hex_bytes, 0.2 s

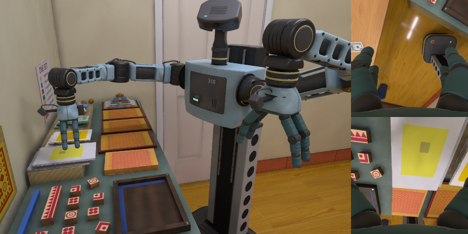R -369 384 814, 0 100 0, -37 0 93, 112, tips 19 -95 113, 19 94 113, -19 94 113, -19 -94 114. L 206 237 478, 0 100 0, -63 0 78, 112, tips 19 66 131, 19 -66 131, -19 -66 131, -19 66 131. Base. Camera 472, 0 34 94, 100 -1 0

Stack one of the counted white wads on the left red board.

82483E82C7FD7FB41D00080089A86780076887080076886D8008558437FB8017FE800800800000800800800800800800800800800800800800800800800
